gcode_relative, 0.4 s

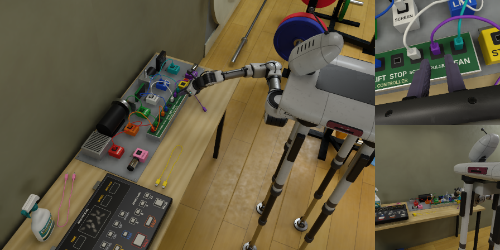R 788 -134 937, 69 0 -72, 0 -100 0, 23. Base. Camera 209 1309 2415, 23 -62 -75, -92 -39 4

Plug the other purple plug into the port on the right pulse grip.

G91 G1 X-33.1 Y-7.0 Z13.3 A0.1 B22.5 C-9.7 S22.7
